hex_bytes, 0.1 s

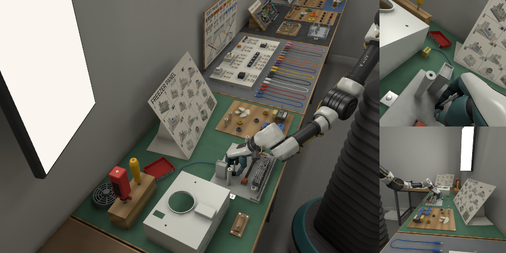R 140 910 806, -7 99 -13, -90 0 44, 5, tips 15 32 124, 16 60 126, 6 45 62, -10 43 56, -22 41 51. Base. Camera 927, -2 64 76, 100 3 0

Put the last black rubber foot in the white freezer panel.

804801802800800800FFF800800800800800800800800800800800800800800800800800800
